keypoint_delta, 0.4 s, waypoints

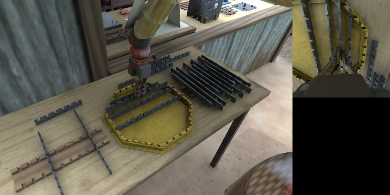R -15 609 658, -1 100 1, -58 -1 82, 6. Base. Camera 662, 2 69 72, 100 -3 0

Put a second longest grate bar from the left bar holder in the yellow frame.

R505502500497499504503500495 B500500500
